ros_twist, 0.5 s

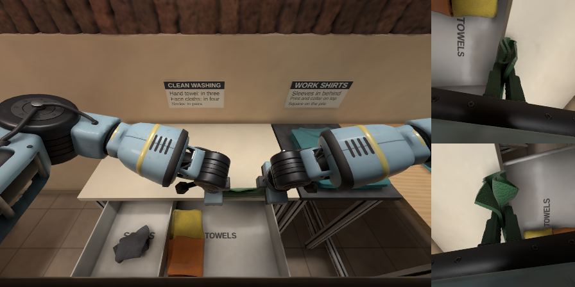R 425 -163 920, 32 0 -95, -95 1 -32, 9. L 422 4 918, 32 -1 -95, 95 0 32, 9. Base. Head 0 44. Camera 139 0 1411, 72 0 -69, 0 -100 0

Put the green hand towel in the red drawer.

right_twist: {linear: {x: -0.044, y: 0.007, z: -0.014}, angular: {x: 0.00, y: 0.00, z: 0.00}}
right_gripper: {position: 0.005}
left_twist: {linear: {x: -0.045, y: 0.005, z: -0.013}, angular: {x: 0.01, y: 0.00, z: -0.01}}
left_gripper: {position: 0.005}
cmd_vel: {linear: {x: 0.000, y: 0.000}, angular: {z: 0.000}}
head: {pan: 0.00, tilt: 0.00}
